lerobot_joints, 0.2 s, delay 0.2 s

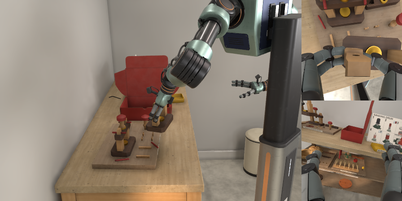R joints -32 36 70 -27 71 117, 292 -324 142, 66 75 -7, 74 -63 24, 126, tips 0 -75 146, 12 74 147, -12 74 147. L joints -47 61 138 14 -65 166, 298 371 189, 39 13 -91, 43 -90 6, 24, tips 0 23 130, 12 -18 131, -12 -19 131. Torso joints 945. Base. Camera -584 1215 727, 69 -64 -35, -69 -72 -5
{"right_j1.pos": -32.5, "right_j2.pos": 36.3, "right_j3.pos": 70.3, "right_j4.pos": -26.8, "right_j5.pos": 70.6, "right_j6.pos": 117.2, "right_grip.pos": 100, "right_thumb_x.pos": 0.0, "right_thumb_y.pos": -74.9, "right_thumb_z.pos": 145.6, "right_index_x.pos": 11.5, "right_index_y.pos": 73.7, "right_index_z.pos": 146.7, "right_middle_x.pos": -11.5, "right_middle_y.pos": 73.7, "right_middle_z.pos": 146.7, "left_j1.pos": -47.3, "left_j2.pos": 60.6, "left_j3.pos": 137.9, "left_j4.pos": 14.2, "left_j5.pos": -65.4, "left_j6.pos": 165.8, "left_grip.pos": 19, "left_thumb_x.pos": 0.0, "left_thumb_y.pos": 22.5, "left_thumb_z.pos": 129.9, "left_index_x.pos": 11.5, "left_index_y.pos": -18.4, "left_index_z.pos": 130.6, "left_middle_x.pos": -11.5, "left_middle_y.pos": -18.7, "left_middle_z.pos": 130.9, "t1.pos": 945.0, "forward.pos": 0.0, "left.pos": 0.0, "turn_left.pos": 0.0}

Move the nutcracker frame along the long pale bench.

{"right_j1.pos": -32.7, "right_j2.pos": 36.4, "right_j3.pos": 70.6, "right_j4.pos": -26.7, "right_j5.pos": 70.4, "right_j6.pos": 117.1, "right_grip.pos": 100, "right_thumb_x.pos": 0.0, "right_thumb_y.pos": -74.9, "right_thumb_z.pos": 145.6, "right_index_x.pos": 11.5, "right_index_y.pos": 73.6, "right_index_z.pos": 146.8, "right_middle_x.pos": -11.5, "right_middle_y.pos": 73.6, "right_middle_z.pos": 146.8, "left_j1.pos": -48.0, "left_j2.pos": 62.5, "left_j3.pos": 138.0, "left_j4.pos": 14.2, "left_j5.pos": -64.3, "left_j6.pos": 167.8, "left_grip.pos": 7, "left_thumb_x.pos": 0.0, "left_thumb_y.pos": 4.7, "left_thumb_z.pos": 118.0, "left_index_x.pos": 11.5, "left_index_y.pos": -4.5, "left_index_z.pos": 124.0, "left_middle_x.pos": -11.5, "left_middle_y.pos": -4.7, "left_middle_z.pos": 125.2, "t1.pos": 945.1, "forward.pos": -7.2, "left.pos": 8.9, "turn_left.pos": 1.6}
